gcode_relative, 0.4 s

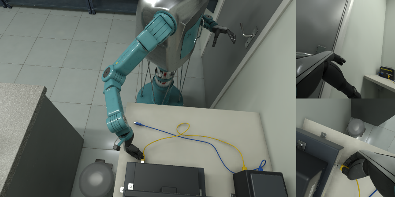R 267 -658 57, 91 9 -41, -39 -17 -90, 6, tips 19 55 118, 21 76 127, 4 76 125. L 278 192 78, 51 -80 -30, -80 -32 -51, 96, tips 15 12 123, 21 -106 124, 4 -106 125. Base. Camera 378 -822 936, -26 42 -87, 82 57 3

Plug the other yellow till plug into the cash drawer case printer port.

T1 G91 G1 X0.0 Y0.0 Z0.0 A0.0 B0.0 C0.0 S0.0
